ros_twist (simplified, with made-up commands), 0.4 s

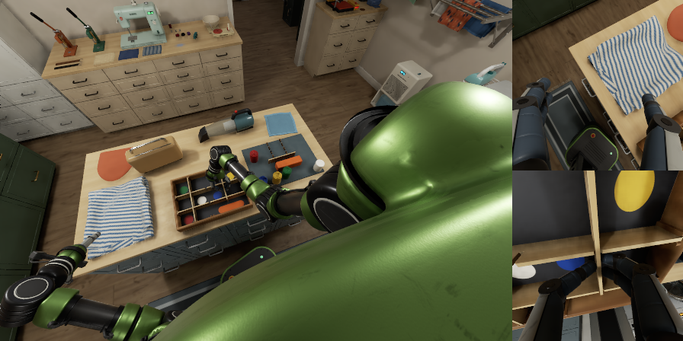R 515 -115 45, -29 -7 -95, -23 -96 14, 4, tips 0 -10 144, 12 11 146, -12 11 146. L 467 434 245, 40 32 -86, 63 -77 1, 126, tips 0 75 145, 12 -74 147, -12 -74 147. Base. Head -34 60. Camera 91 -38 932, 41 -28 -87, -56 -83 0

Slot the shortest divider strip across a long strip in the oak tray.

right_twist: {linear: {x: -0.002, y: -0.069, z: 0.124}, angular: {x: 0.01, y: 0.00, z: -0.30}}
right_gripper: {position: 0.027}
right_thumb: {thumb_x: 0.000, thumb_y: -0.029, thumb_z: 0.003}
right_index: {index_x: 0.000, index_y: 0.026, index_z: 0.000}
right_middle: {middle_x: 0.000, middle_y: 0.025, middle_z: 0.000}
left_twist: {linear: {x: -0.001, y: 0.000, z: 0.000}, angular: {x: 0.00, y: 0.00, z: 0.00}}
left_gripper: {position: 0.126}
left_thumb: {thumb_x: 0.000, thumb_y: 0.000, thumb_z: 0.000}
left_index: {index_x: 0.000, index_y: 0.000, index_z: 0.000}
left_middle: {middle_x: 0.000, middle_y: 0.000, middle_z: 0.000}
cmd_vel: {linear: {x: 0.001, y: 0.000}, angular: {z: 0.000}}
head: {pan: 0.00, tilt: 0.00}
